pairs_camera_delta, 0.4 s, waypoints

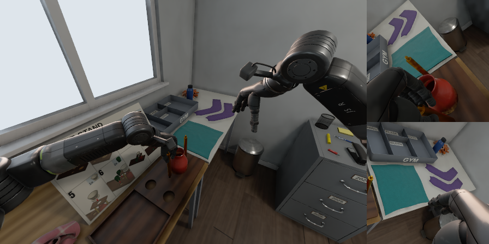R 198 -13 446, -1 83 55, -14 -55 82, 96, tips 15 -12 123, 21 106 124, 4 106 125, -13 107 122, -28 104 102. L -54 141 542, 3 86 52, -53 45 -72, 10, tips 14 -33 125, 21 -58 125, 4 -58 125, -12 -73 122, -28 -75 109. Base. Camera 1349, 1 -83 -56

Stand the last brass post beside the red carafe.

R: position x=+0 y=+0 z=+0 rotation rx=+0.0 ry=+0.1 rz=-0.1 | L: position x=-1 y=+5 z=+3 grip=-10 thumb thumb_x=-1 thumb_y=-6 thumb_z=-2 index index_x=+0 index_y=+0 index_z=+0 middle middle_x=+1 middle_y=+6 middle_z=-2 ring ring_x=+0 ring_y=+0 ring_z=+0 little little_x=+0 little_y=+0 little_z=+0 | base forward=+0 left=+0 turn_left=+0.0
